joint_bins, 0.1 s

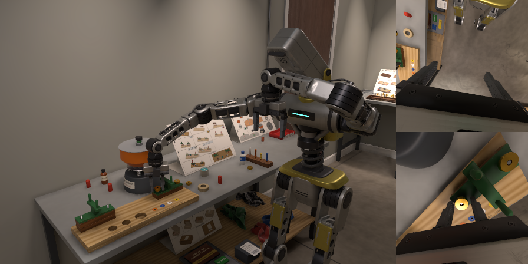R joints 77 51 -100 50 97 -70 -59, 515 -471 77, 0 0 -100, -84 54 0, 39. L joints 116 9 -80 106 -61 95 -79, 276 -38 392, 0 0 -100, 0 100 0, 110. Torso joints 478. Base. Camera 1245 637 773, -63 -71 -31, -74 67 -3

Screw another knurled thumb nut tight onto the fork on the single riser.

128 128 128 127 128 128 127 91 128 128 128 128 128 128 128 255 128 128 128 128
